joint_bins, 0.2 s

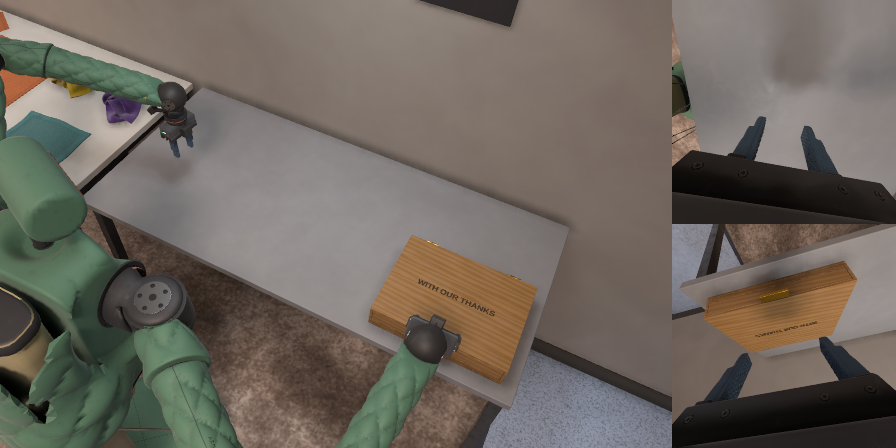R joints 95 131 -88 122 -84 55 -7, 371 -800 1047, 67 -3 -74, 6 100 1, 95. L joints 113 42 -118 115 -80 72 -33, 690 155 962, 0 0 -100, 98 -18 0, 50. Torso joints 623. Base. Camera -353 -814 2258, 58 23 -78, 42 -91 4

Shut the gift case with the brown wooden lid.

done
